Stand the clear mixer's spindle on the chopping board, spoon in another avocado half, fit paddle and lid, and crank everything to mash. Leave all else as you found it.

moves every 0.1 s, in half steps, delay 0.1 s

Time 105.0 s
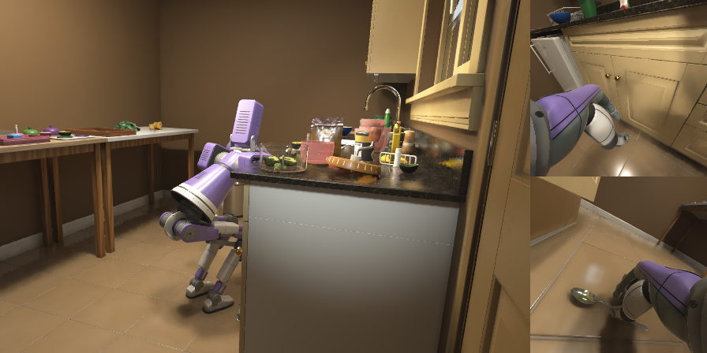C511 R490767652500596474441479422018t515531625i521564625m504563625r488563621e505654682 L507592811524591465417500445015t515474624i515432625m506457574r490460566e425593850

R500508500
Rt500499500
R498502499
hold
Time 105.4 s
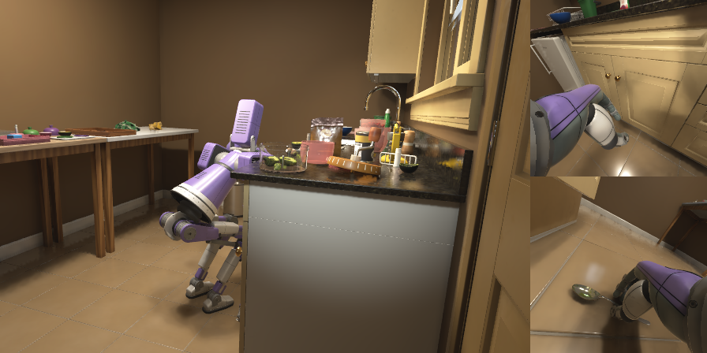C511 R490769653500597474441479422017t514532624i521564625m504564625r488563621e502656688 L507592811524591465417501445015t515474624i515432625m506457574r490460566e425593850

Rt501497501
Rt501500501i500498500m500498500r500498500
Rt501502501i500495500m500495500r500496500
hold
Rt500503501i500495500m500495500r500496500
Rt500503500i500495500m500495500r500496500
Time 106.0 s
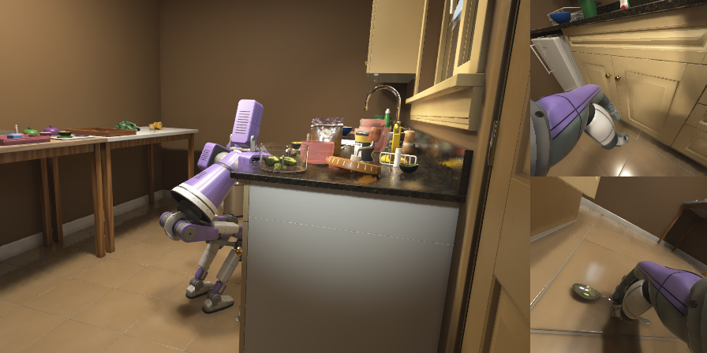C511 R490769653500597475441480422010t515534624i521559625m504559625r488560621e502656687 L506592811524591465417501445015t515474624i515432625m506457574r490460566e425593850

Rt500503500i500495500m500495500r500496500
Rt500504500i500495500m500495500r500496500
Ri500495500m500495500r500496500
Rt501501499i499499499m500499499r500494500
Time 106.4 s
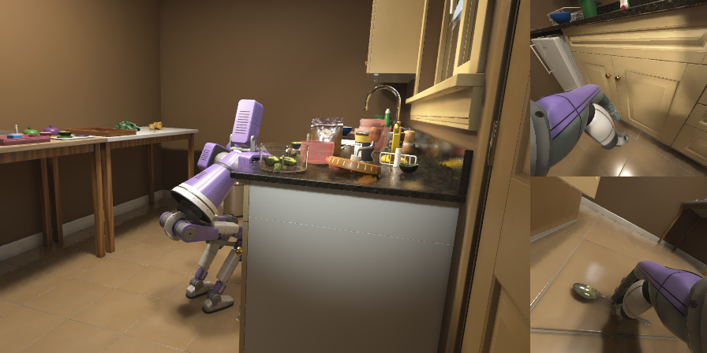C511 R490769653501597475441480422004t515535624i521554626m504554626r488555621e502656687 L506592811524591465417501445015t515474624i515432625m506457574r490460566e425593850

Rt501506498i499497498m500499498
Rt501510497i499495497m500498498
Rt501512497
hold
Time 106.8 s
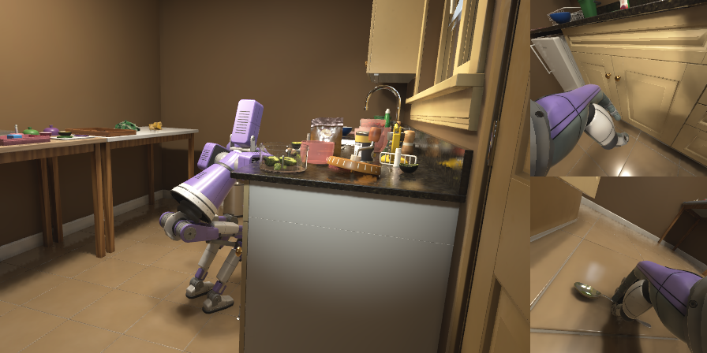C511 R490769653501597475441480422003t515535624i521552625m504553624r488550621e502656687 L506592811524591465417501445015t515474624i515432625m506457574r490460566e425593850

hold
hold
Ri500495498
hold
R494498494
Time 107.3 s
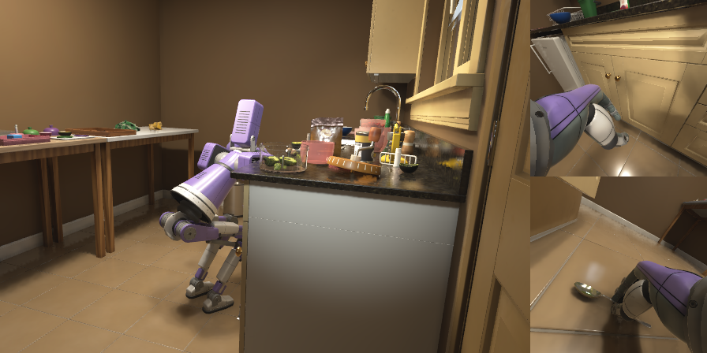C511 R490769653501597475441480422002t515535624i521552625m504552624r488550621e502656688 L507592811524591465417501445015t515474624i515432625m506457574r490460566e425593850

hold
Ri499495499m500499500r500498499
R502498501t500504499i499496499
R502498501
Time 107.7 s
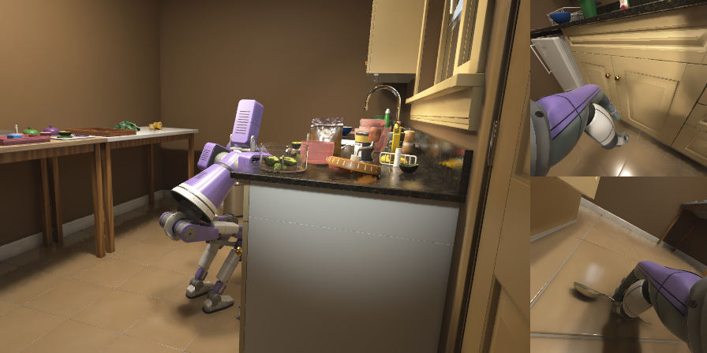C511 R489769652500597474441479422000t515539623i521552625m504552624r488550621e501656688 L507592811524591465417500445015t515474624i515432625m506457574r490460566e425593850

hold
R500498500t500505499
hold
R501498498
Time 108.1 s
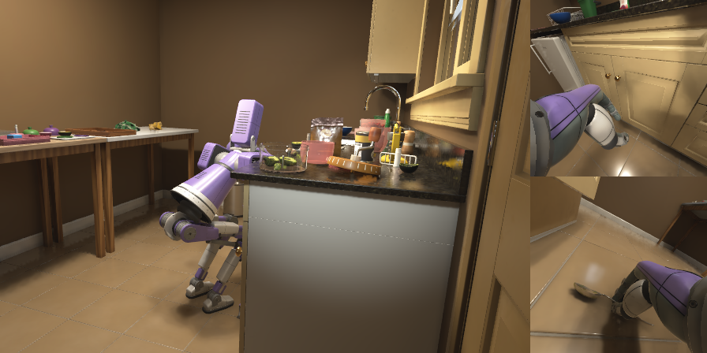C511 R489769652500597474441479422000t515538624i520551625m504551624r488549621e502656687 L507592811524591465417500445015t515474624i515432625m506457574r490460566e425593850

hold
R500496500t500506498i500495498m500499500r500500501
R500494500
R500492500
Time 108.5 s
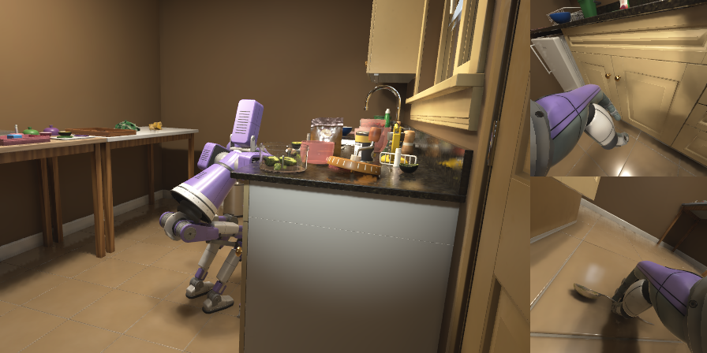C511 R490768652500596474441479422000t515538624i520551625m504551624r487550622e503655686 L507592811524591465417500445015t515474624i515432625m506457574r490460566e425593850

R500490500r500498499
R498486499t501503499i500498500
R501482498t501504499
R500482500t501502500i500499500
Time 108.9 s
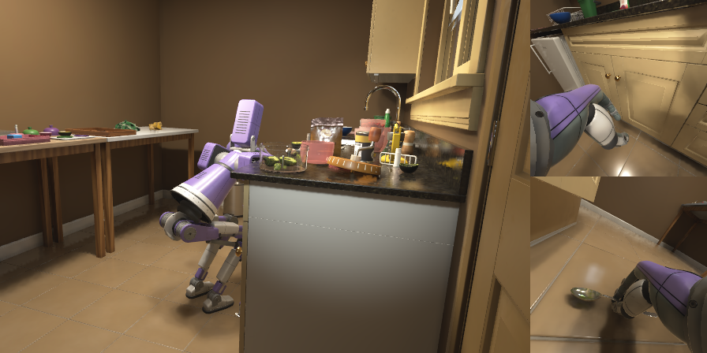C511 R490766652500596474441479422000t514540623i521550625m504550624r487549622e507654681 L507592811524591465417500445015t515474624i515432625m506457574r490460566e425593850

R500486500t501503499i500498499
Rt501504499i500497499
Rt501506498
Rt501506498i500496499m500499500
